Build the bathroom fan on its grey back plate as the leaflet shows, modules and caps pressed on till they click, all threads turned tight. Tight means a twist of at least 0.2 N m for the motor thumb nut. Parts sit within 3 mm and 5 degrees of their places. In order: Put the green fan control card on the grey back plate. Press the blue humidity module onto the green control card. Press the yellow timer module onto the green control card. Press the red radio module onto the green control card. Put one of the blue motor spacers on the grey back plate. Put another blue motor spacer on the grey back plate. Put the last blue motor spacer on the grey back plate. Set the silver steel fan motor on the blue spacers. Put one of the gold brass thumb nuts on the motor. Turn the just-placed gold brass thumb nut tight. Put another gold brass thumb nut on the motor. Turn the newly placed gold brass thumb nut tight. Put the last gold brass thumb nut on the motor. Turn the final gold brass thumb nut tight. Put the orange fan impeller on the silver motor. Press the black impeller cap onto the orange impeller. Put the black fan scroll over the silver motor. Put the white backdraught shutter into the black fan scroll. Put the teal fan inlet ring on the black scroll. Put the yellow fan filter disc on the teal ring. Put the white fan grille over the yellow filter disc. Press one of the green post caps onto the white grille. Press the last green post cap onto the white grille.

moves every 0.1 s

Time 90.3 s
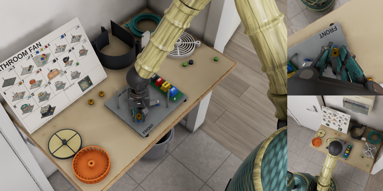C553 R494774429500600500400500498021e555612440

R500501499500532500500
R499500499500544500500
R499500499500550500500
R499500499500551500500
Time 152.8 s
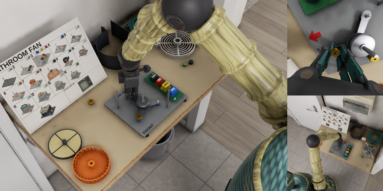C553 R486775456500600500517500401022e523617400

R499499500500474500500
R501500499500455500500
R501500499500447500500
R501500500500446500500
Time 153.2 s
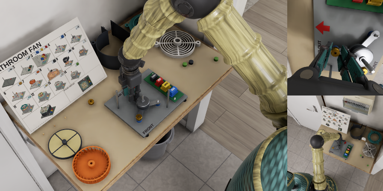C553 R486775456500600500568500427026e530614410

R500500500501446500500
R500499499501446500500
R500499499500446500500e522499534
R500500500500446500500
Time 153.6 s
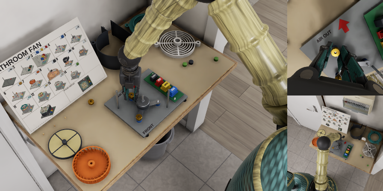C553 R486775456500600500600500501026e539613423

R500501500500446500500
R500500499500446500500
R500499499500446500500
R501500500500446500500e523508534
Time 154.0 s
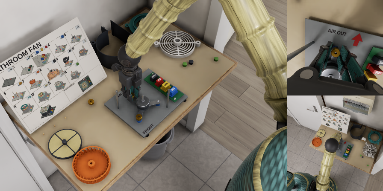C553 R486775456500600500566501575026e548615437

R501500500500446500500
R500500500500446500500
R500500500501446501500e523514534
R500500499500447501500
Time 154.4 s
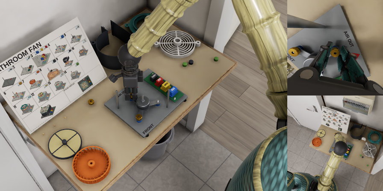C553 R486775456500600500489500599026e558620452

R500500499500447500500
R500500500500446500500
R500500500500446500500
R500500500500446500500e521523528
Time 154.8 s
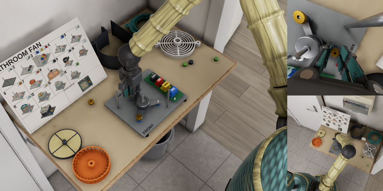C553 R486775456500600500419500559026e568628466

R500500499500446501500
R500500499500450501473
R500500499500470500500e509513513
R500500499500494500500
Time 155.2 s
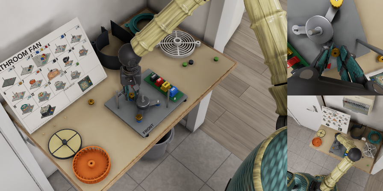C553 R486775457500600499400500496022e574637474

R500500499500522500500
R500500499500545500500e486482482
R500500499500554500500
R500500499500554500500
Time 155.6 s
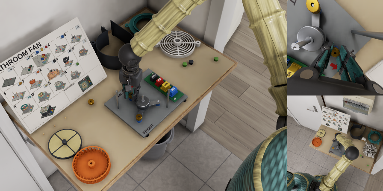C553 R486775456499600499413500549021e570630468

R500500499500554499500
R500500499500555499500e479481470
R500500499500554499500
R500500500499554499500
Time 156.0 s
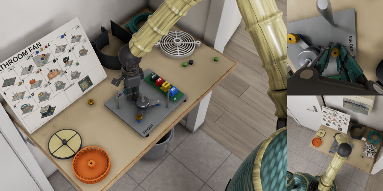C553 R486775456499600500477500597021e560622455

R499499500499554499500
R499499499500554500500
R499499499500554500500
R499499500500555500500e478491468
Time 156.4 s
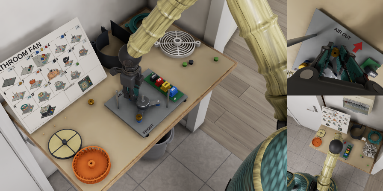C553 R486775456499600499556501583021e550616440

R499499500500554499500
R499499500500554499500
R499499500500554500500
R499499500500554500500
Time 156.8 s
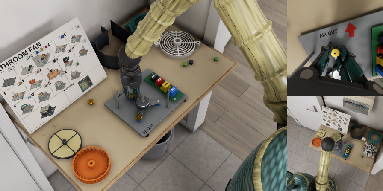C553 R486775456499600499599501514021e541614427

R499499500500554499500e480500469
R499499500500554499500
R499499500500554499500
R499499500500552500500
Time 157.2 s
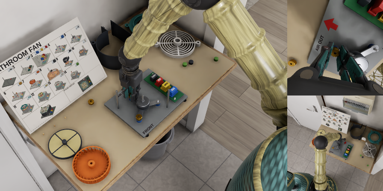C553 R486775456500600499578500437021e532614414

R500500499500495500500
hold
R500500500
hold
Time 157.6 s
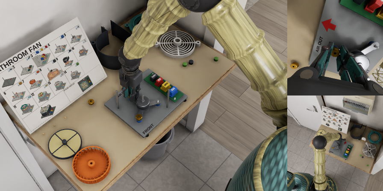C553 R486775456500600500579500439021e532614413

hold
R499500499500505500500
R500500499500511500510
R499499499500509500505
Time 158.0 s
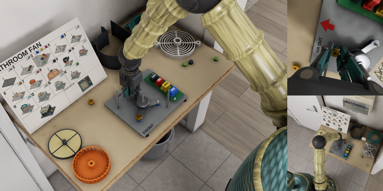C553 R486775456500600500574500433021e531614412

hold
R501499500
R501497500
R500490500
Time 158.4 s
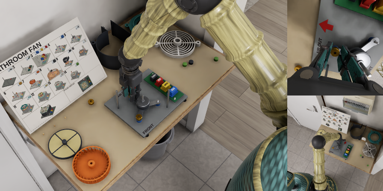C553 R486774456500600500572500431026e531614411

R499482499500499500511
R497472499500496500500
R493466499500491500500
R484470498500482500500e515488499
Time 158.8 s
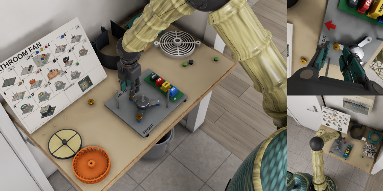C553 R485763456499600500577500436037e536608407

R476479497500473500500
R471486498500466499500
R468489498500463499500
R467497497500462500500
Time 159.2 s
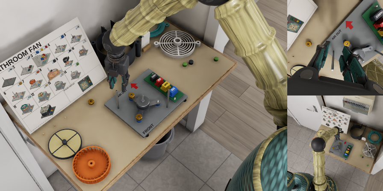C553 R472756455501600500598499479037e539607411

R467506497500462501500
R467515497500462501500
R467521497500462500500
R466523497500462500500
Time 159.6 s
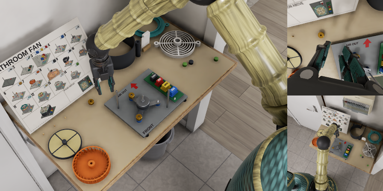C553 R458761454501600500593499537037e534616422

R467522497500462501500
R471523497500466501500e488529525
R476525498500471501500
R484524498500481501500
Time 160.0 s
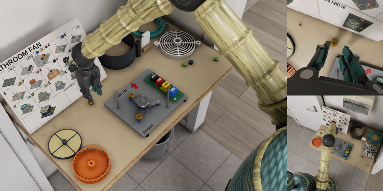C553 R445772453501600500562500579037e528630432

R492520498500491501500
R497510499
hold
hold
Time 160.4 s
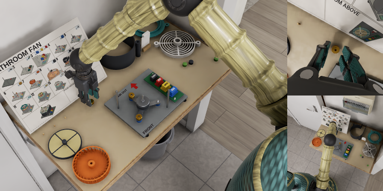C553 R442777453500600500555500584037e526634434

hold
R501505500501500500500
R501510500
R501513500
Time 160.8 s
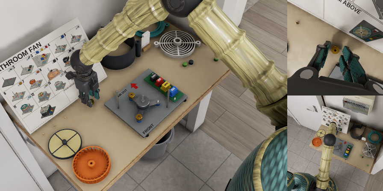C553 R443779453500600500555500584037e525635434

R500512500500501501500
R500507500
hold
hold
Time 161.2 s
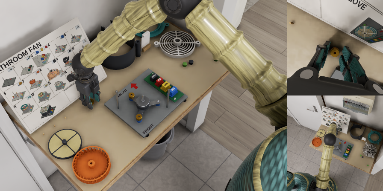C553 R443783453499600500556500583037e524637434

R500499499500500500463
hold
hold
hold
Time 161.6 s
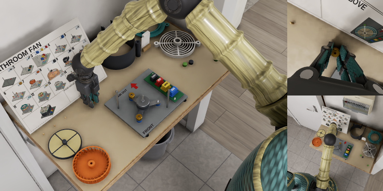C553 R443783453499600500556500583021e524637434

hold
hold
R500495500
R501487500
R506476499500498500500
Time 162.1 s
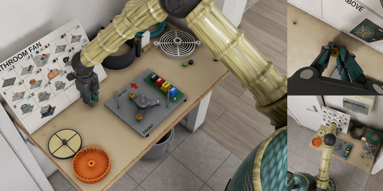C553 R443780453499600500556500583021e525635434

R513465498500495500500
R520457499500493500500
R526454499500492499500e536466504
R530454498500490499500
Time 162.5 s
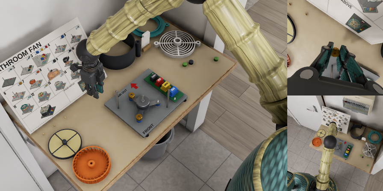C553 R451763453499600501547500588021e537622434

R531455498500490499500
R533459498500489499500
R537465498500488499500
R543477498500486499500
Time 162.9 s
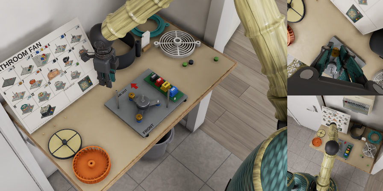C553 R466745452499600501532499595021e556608435

R550490498500483499500e545484514
R554498498500482499500
R555500498500482499500
R556500498500482499500
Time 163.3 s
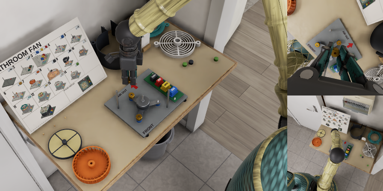C553 R489742451499600501506499600021e576601440

R555500497500482499500
R550503497500483499500e544497513
R541508499500486499500
R528518499500490499500
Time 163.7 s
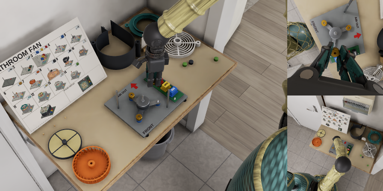C553 R510744450498600501481499598021e595599445

R514533499500495499500
R504543500
R500547501
R500540500
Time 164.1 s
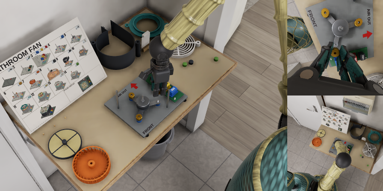C553 R514761450500600500476500597021e583604448

R501529500e475512504
R501516499
R500506500
hold
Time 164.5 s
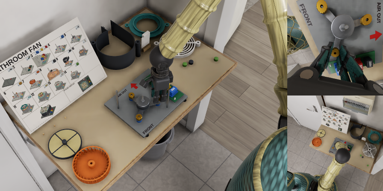C553 R514770450499600500477499597021e576608449

hold
R500499499
R500500499
R499503500
R499505500500499500500
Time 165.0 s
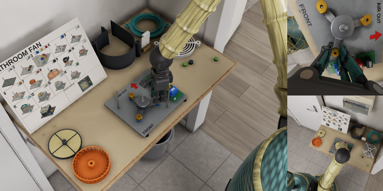C553 R514770450499600500477499597021e575608449

R499505500
R500505500
R500505499
R500506499
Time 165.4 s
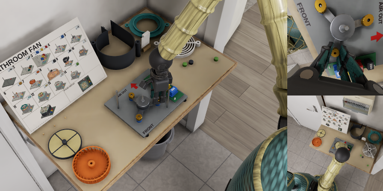C553 R514772450499600501476499597021e573609449

R500508499
R500500500
hold
hold
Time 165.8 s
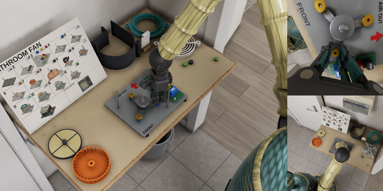C553 R514772450499600500476499597021e574609449

hold
hold
hold
R500500499
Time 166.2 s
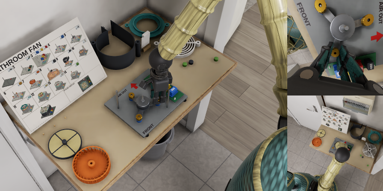C553 R514772450499600500476499597021e573609449

R501499499
hold
R500501499
R500503499
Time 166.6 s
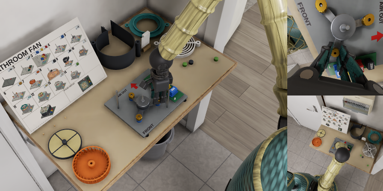C553 R514772450499600500476499597021e573609449

R499505500
R499506499
R500505499
R500503499
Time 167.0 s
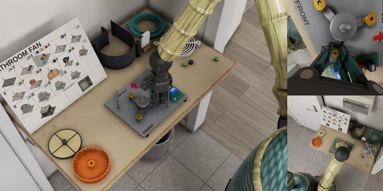C553 R514774450499600500476500597021e572610449

hold
hold
R500502499500523500500
R500501499499547500500
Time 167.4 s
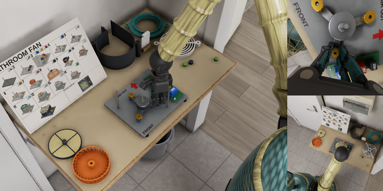C553 R514774450499600500489500599021e569609447

R499501499499555500500
R499501499500555500500
R499501499500555500500
R499501499499552500510e482497479
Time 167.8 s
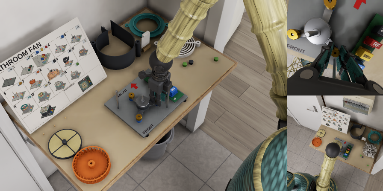C553 R514774450500600501566500575021e559605433

R499501499499532500506
R500501499500506500500
R501500500500478500500
R500499500500457500500
